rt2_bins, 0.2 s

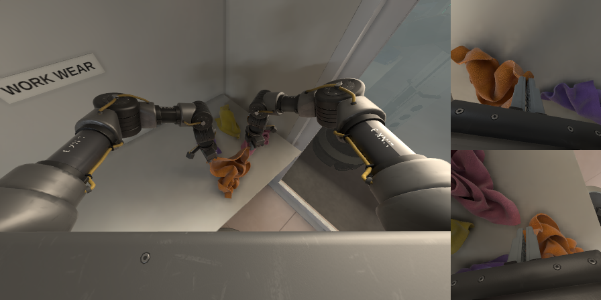R 582 -142 132, 0 0 -100, -94 -33 0, 4. L 504 82 134, 0 0 -100, 87 50 0, 4. Base. Head 0 56. Camera 122 0 787, 56 0 -83, 0 -100 0

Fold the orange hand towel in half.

0 128 130 142 128 128 128 244 128 133 143 128 128 122 242 128 128 128 128 128
